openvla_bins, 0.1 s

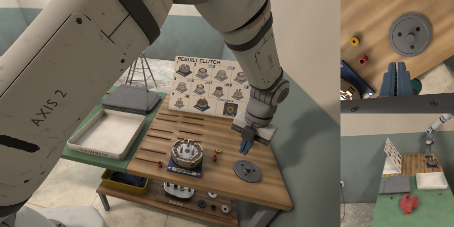R 248 123 542, -3 82 57, 72 41 -56, 2. Base. Camera 1333, 3 -82 -57

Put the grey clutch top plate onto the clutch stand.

136 135 132 128 122 124 83 128 128 128
